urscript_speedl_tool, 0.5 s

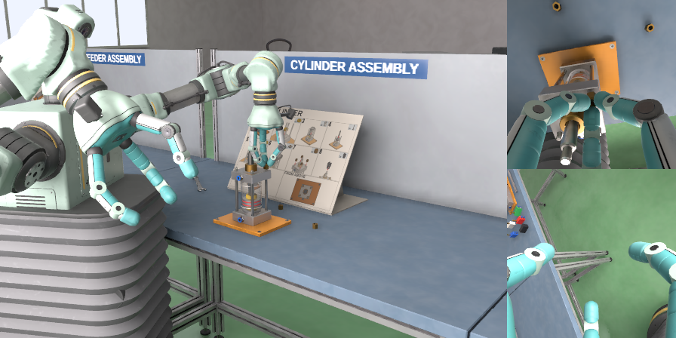R -119 197 670, 62 75 -24, -70 66 27, 86, tips 0 -51 147, 45 25 147, -45 25 147. L 27 331 1405, 0 100 0, 93 0 -37, 6, tips 0 12 146, 8 -6 145, -10 -5 146. Base. Camera 504, 0 24 97, 100 2 0

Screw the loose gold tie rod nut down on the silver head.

speedl(in_tool([0.000, 0.000, 0.001, 0.00, 0.00, 0.00]), a=5) # right
rq_move(100) # right
set_thumb([0.000, 0.000, 0.000]) # right
set_index([0.000, 0.000, 0.000]) # right
set_middle([0.000, 0.000, 0.000]) # right
speedl(in_tool([0.001, 0.001, -0.025, 0.00, -0.01, -1.18]), a=5) # left
rq_move(255) # left
set_thumb([0.000, -0.010, -0.005]) # left
set_index([-0.014, 0.008, -0.010]) # left
set_middle([0.016, 0.010, -0.009]) # left
set_base([0.000, 0.000, 0.000])
